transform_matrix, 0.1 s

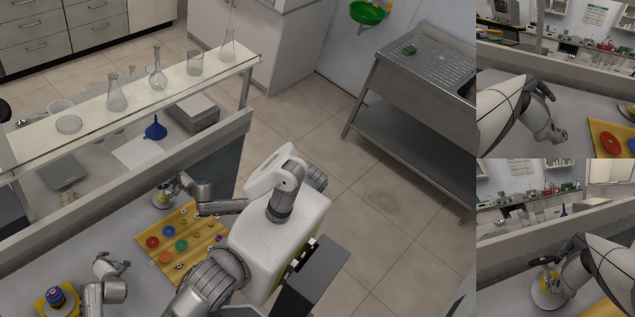R 632 -146 63, 48 47 -74, 70 -72 -1, 25, tips 14 22 134, 16 80 135, 7 47 80, -11 43 71. L 520 232 98, 22 -68 -70, -95 -31 0, 45, tips 12 -9 134, 16 -93 136, 7 -47 81, -11 -43 72. Camera -155 612 1523, 35 -58 -74, -77 -63 13
right matrix: 0.535 0.697 0.477 0.632 0.511 -0.717 0.475 -0.146 0.673 -0.010 -0.740 0.063; gripper: 0.025; thumb: 0.014 0.022 0.134; index: 0.016 0.080 0.135; middle: 0.007 0.047 0.080; ring: -0.011 0.043 0.071
left matrix: 0.218 -0.951 0.219 0.520 -0.669 -0.309 -0.676 0.232 0.711 0.001 -0.703 0.098; gripper: 0.045; thumb: 0.012 -0.009 0.134; index: 0.016 -0.093 0.136; middle: 0.007 -0.047 0.081; ring: -0.011 -0.043 0.072

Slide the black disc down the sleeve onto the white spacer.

right matrix: 0.534 0.698 0.477 0.617 0.511 -0.716 0.476 -0.161 0.674 -0.010 -0.739 0.088; gripper: 0.040; thumb: 0.012 0.011 0.134; index: 0.016 0.091 0.135
left matrix: 0.218 -0.951 0.219 0.520 -0.669 -0.310 -0.676 0.232 0.710 0.001 -0.704 0.099; gripper: 0.044
